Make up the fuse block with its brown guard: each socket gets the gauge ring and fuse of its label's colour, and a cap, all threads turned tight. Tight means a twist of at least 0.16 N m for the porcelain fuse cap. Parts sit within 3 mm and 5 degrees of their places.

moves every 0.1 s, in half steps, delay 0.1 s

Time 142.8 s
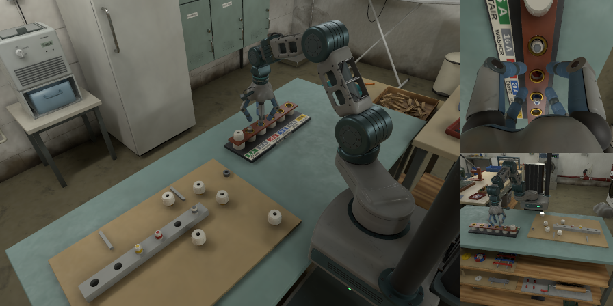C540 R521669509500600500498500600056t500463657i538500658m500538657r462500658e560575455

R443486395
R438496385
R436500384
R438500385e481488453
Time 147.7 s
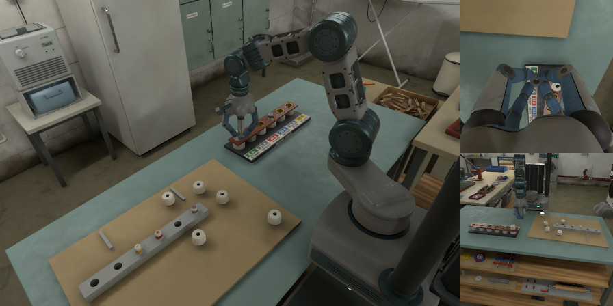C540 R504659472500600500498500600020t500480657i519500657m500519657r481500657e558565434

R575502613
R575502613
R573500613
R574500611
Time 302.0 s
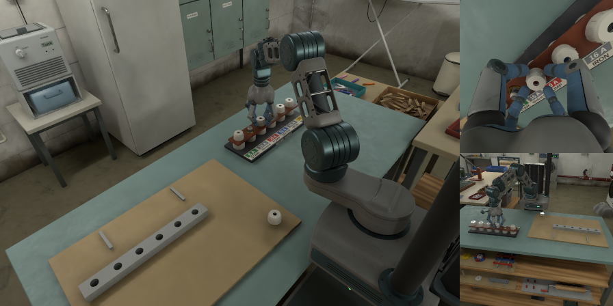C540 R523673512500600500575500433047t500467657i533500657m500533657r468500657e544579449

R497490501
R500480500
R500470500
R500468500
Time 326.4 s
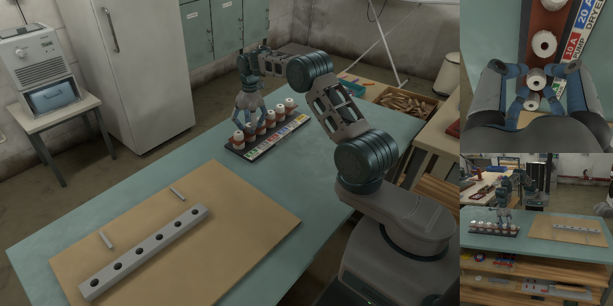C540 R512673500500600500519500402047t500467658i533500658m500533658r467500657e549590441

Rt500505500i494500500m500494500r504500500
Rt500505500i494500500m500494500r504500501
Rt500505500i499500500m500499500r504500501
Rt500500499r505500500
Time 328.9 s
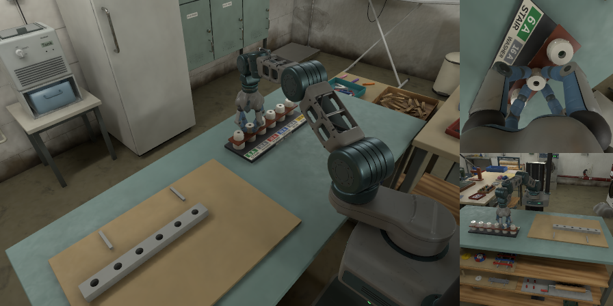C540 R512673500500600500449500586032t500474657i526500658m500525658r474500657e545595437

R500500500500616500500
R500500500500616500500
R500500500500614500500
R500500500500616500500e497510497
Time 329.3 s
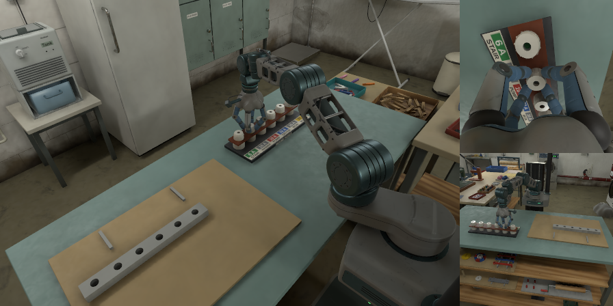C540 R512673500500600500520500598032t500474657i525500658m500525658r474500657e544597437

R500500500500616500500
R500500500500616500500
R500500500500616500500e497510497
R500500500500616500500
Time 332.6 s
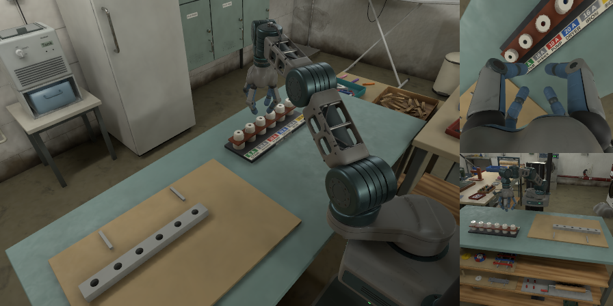C540 R522642485499600501576501435051t500465657i535500657m500535657r465500657e545588417

R532480454
R523486466
R517492478
R508496490
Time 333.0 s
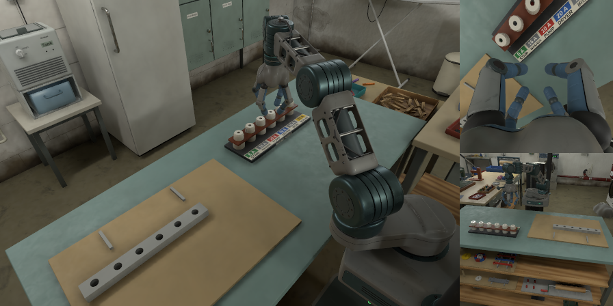C540 R529637475499600501576501435051t500465657i535500657m500535657r465500657e549581407

hold
hold
hold
hold
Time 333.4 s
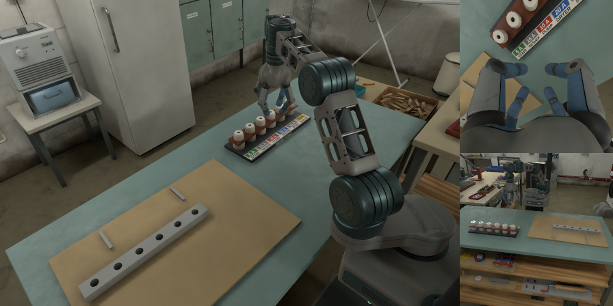C540 R530636474500600500576500435051t500465657i535500657m500535657r465500657e549580405

hold
hold
hold
hold
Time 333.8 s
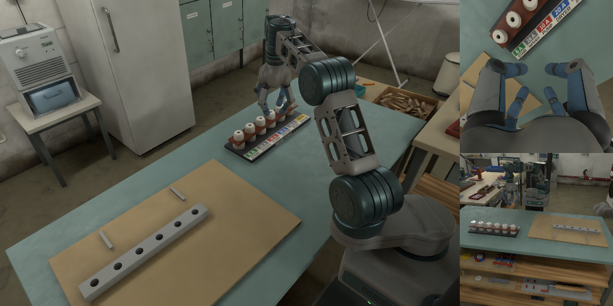C540 R530636474500600500576500435051t500465657i535500657m500535657r465500657e549580405

hold
hold
hold
hold
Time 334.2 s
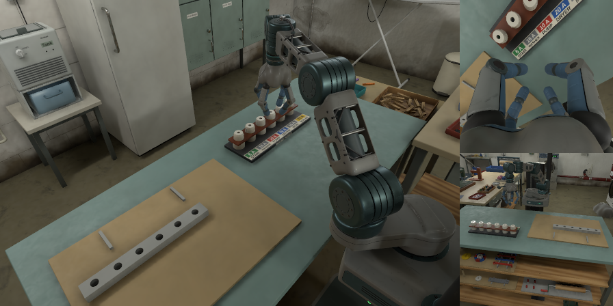C540 R530636474500600500576500435051t500465657i535500657m500535657r465500657e549580405

done
